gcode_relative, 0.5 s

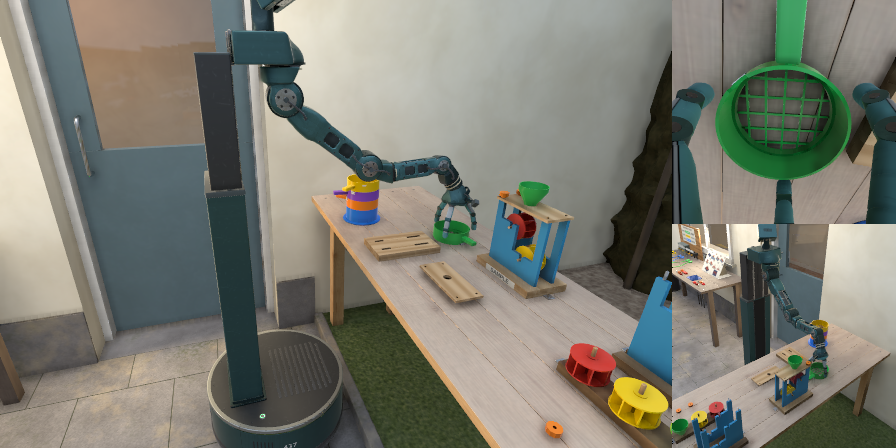R 673 -70 48, 0 0 -100, -95 32 0, 143, tips 0 -80 154, 69 40 154, -69 40 154. Base. Camera -138 -1206 632, 28 87 -40, 95 -30 1

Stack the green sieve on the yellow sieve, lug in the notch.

G91 G1 X-0.3 Y0.0 Z-13.6 A0.0 B0.0 C0.0 S143.2
M100 (thumb) 0.0 -5.9 -2.8
M100 (index) 8.6 4.6 -3.9
M100 (middle) -8.7 4.6 -3.9
